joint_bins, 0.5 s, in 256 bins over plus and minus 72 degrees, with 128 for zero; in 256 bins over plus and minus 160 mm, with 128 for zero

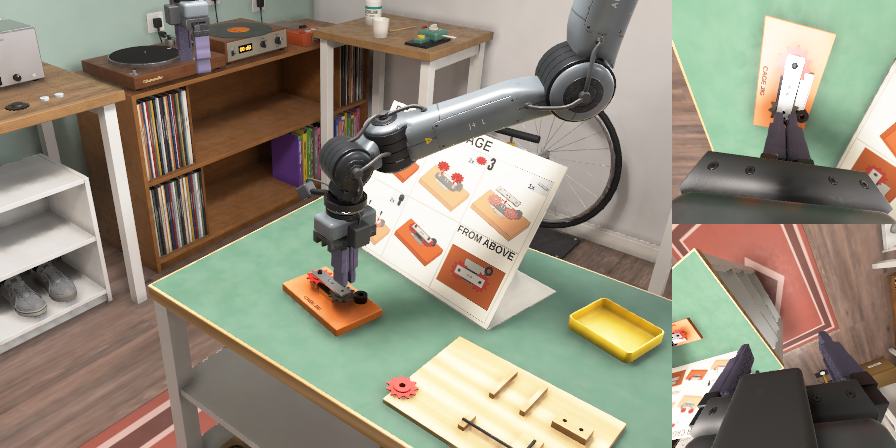R joints 70 77 -90 99 -71 -7 110, 392 -486 1175, 0 0 -100, 0 -100 0, 94. L joints -3 -7 -32 74 25 -73 104, 339 29 922, 0 -1 -100, -99 -12 0, 6. Torso joints 750. Base. Camera 830 819 1539, -45 -75 -49, -86 51 0

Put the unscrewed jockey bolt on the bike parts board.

128 128 128 128 128 128 128 255 110 149 145 159 86 121 78 0 128 128 128 128
